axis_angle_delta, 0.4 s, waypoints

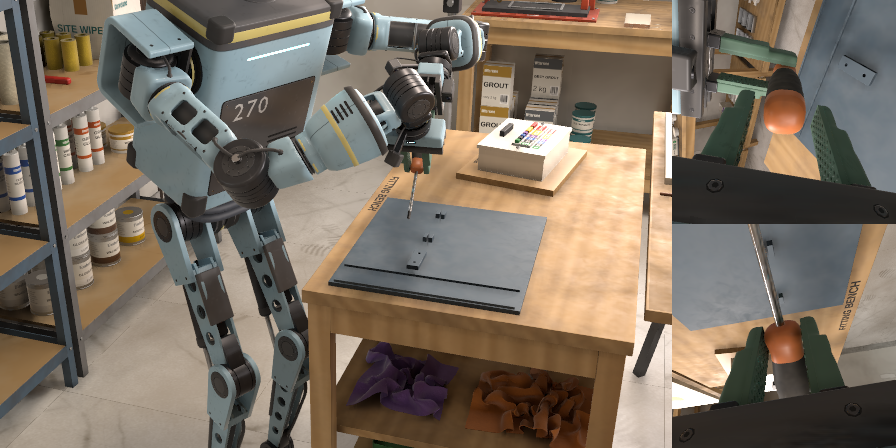R 472 40 1051, -27 49 -83, -87 -49 0, 26. L 438 101 1100, 39 -69 -61, -29 53 -79, 45. Base. Camera 1457 -1217 1678, -62 65 -43, 73 69 -1

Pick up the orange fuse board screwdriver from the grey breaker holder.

right position: 0.0 0.0 0.0; rotation: 1.00 0.09 0.01 0.1; gripper: 0.0
left position: 1.9 -3.4 -3.0; rotation: 0.07 -0.45 0.89 0.1
base: 0.0 0.0 0.0
